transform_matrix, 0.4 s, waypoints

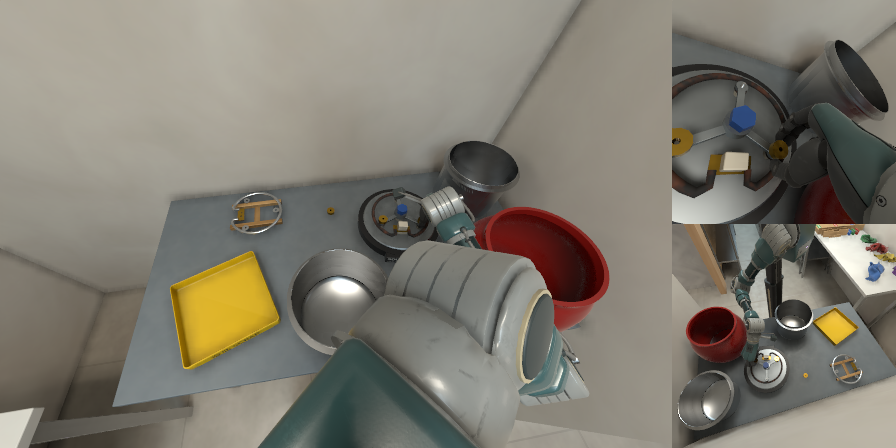R 190 -563 102, 0 0 -100, 25 -97 0, 26, tips 16 27 124, 24 68 125, 7 68 125, -10 41 58, -22 40 52. Base. Head -48 56. Camera 96 -58 733, 38 -41 -83, -74 -67 0
matrix: 0.967 0.255 0.000 0.190 0.255 -0.967 0.001 -0.563 0.001 -0.001 -1.000 0.102; gripper: 0.026; thumb: 0.016 0.027 0.124; index: 0.024 0.068 0.125; middle: 0.007 0.068 0.125; ring: -0.010 0.041 0.058; little: -0.022 0.040 0.052
base: 0.000 0.000 0.000
head: -0.838 0.976

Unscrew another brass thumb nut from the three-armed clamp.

matrix: 0.840 -0.542 -0.008 0.193 -0.542 -0.841 0.002 -0.562 -0.007 0.002 -1.000 0.103; gripper: 0.020; thumb: 0.015 0.030 0.124; index: 0.024 0.064 0.125; middle: 0.007 0.064 0.125; ring: -0.010 0.040 0.067; little: -0.021 0.039 0.060
head: -0.837 0.976
